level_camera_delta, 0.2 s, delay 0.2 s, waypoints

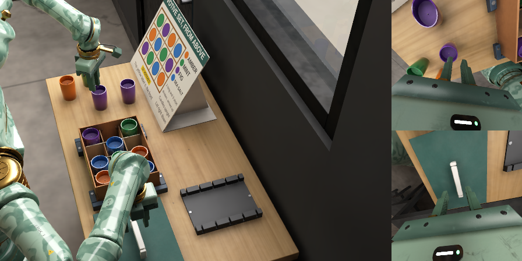R -130 1144 791, 1 100 0, 94 -1 33, 40. L -301 1143 1319, 0 100 -1, -31 0 -95, 20. Base. Camera 1258, 1 71 70, 100 -2 0

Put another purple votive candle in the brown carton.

R500500500500500500500 L501543500 B500500500
